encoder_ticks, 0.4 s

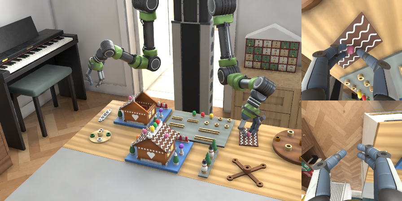R joints 26 -7 133 -37 -92 -127, 384 -443 115, 17 -12 -98, -3 99 -13, 25, tips 0 -21 146, 12 21 147, -12 21 147. L joints 39 13 98 40 -99 112, 485 463 29, -1 0 -100, 77 -63 0, 24, tips 0 21 145, 12 -20 146, -12 -20 147. Torso joints 565. Base. Camera 1863 635 951, -79 -39 -48, -41 91 -7
2339,1971,3565,1632,999,601,25,0,-21,146,12,21,147,-12,21,147,2496,2191,3162,2498,924,3320,24,0,21,145,12,-20,146,-12,-20,147,565,0,0,2048

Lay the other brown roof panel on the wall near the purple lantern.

2339,1972,3565,1631,999,601,25,0,-22,146,12,21,147,-12,21,147,2495,2188,3152,2496,934,3312,19,0,17,145,12,-16,146,-12,-16,147,565,0,0,2048
